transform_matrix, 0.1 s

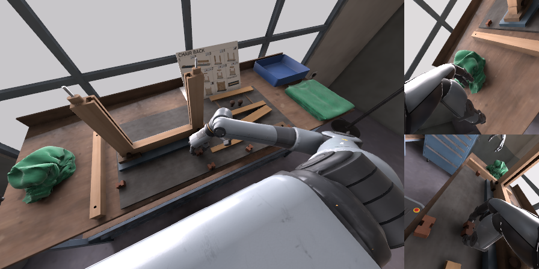R 410 -142 40, 0 0 -100, 18 98 0, 15, tips 18 24 123, 25 67 125, 6 45 64, -14 43 57. L 410 557 173, -14 18 -97, -94 28 19, 80, tips 17 1 123, 28 -94 125, 6 -95 125, -17 -95 121. Base. Head -24 55. Camera 116 -29 632, 52 -23 -82, -41 -91 0
right matrix: -0.983 0.185 0.005 0.410 0.185 0.983 -0.002 -0.142 -0.005 -0.001 -1.000 0.040; gripper: 0.015; thumb: 0.018 0.024 0.123; index: 0.025 0.067 0.125; middle: 0.006 0.045 0.064; ring: -0.014 0.043 0.057
left matrix: -0.305 -0.942 -0.140 0.410 -0.943 0.278 0.183 0.557 -0.133 0.187 -0.973 0.173; gripper: 0.080; thumb: 0.017 0.001 0.123; index: 0.028 -0.094 0.125; middle: 0.006 -0.095 0.125; ring: -0.017 -0.095 0.121
base: 0.000 0.000 0.000
head: -0.418 0.960

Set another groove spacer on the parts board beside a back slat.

right matrix: -0.982 0.187 0.007 0.410 0.187 0.982 -0.002 -0.142 -0.007 0.000 -1.000 0.033; gripper: 0.000; thumb: 0.021 0.044 0.118; index: 0.023 0.048 0.119; ring: -0.013 0.043 0.057
